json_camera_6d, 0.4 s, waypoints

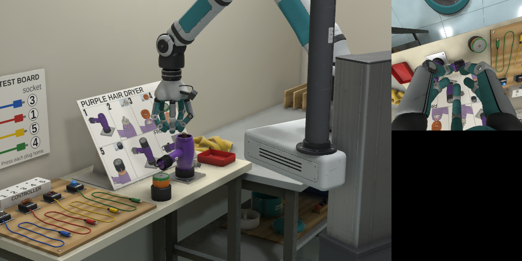R -72 -9 1952, 0 96 26, -97 -6 22, 32, tips 0 -25 145, 22 -7 144, 14 19 144, -14 19 144, -23 -7 145. Camera 706, 0 -96 -27
{"arm": {"position": [-0.072, -0.009, 1.952], "rotation": [-0.233, 0.256, -0.938, -0.973, -0.063, 0.224], "gripper": 0.032, "thumb": [0.000, -0.025, 0.145], "index": [0.022, -0.007, 0.144], "middle": [0.014, 0.019, 0.144], "ring": [-0.014, 0.019, 0.144], "little": [-0.023, -0.007, 0.145]}}

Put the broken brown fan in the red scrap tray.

{"arm": {"position": [-0.040, -0.024, 2.037], "rotation": [-0.202, 0.262, -0.944, -0.979, -0.047, 0.197], "gripper": 0.020, "thumb": [0.000, -0.024, 0.147], "index": [0.022, -0.007, 0.146], "middle": [0.013, 0.018, 0.146], "ring": [-0.013, 0.019, 0.147], "little": [-0.022, -0.007, 0.147]}}
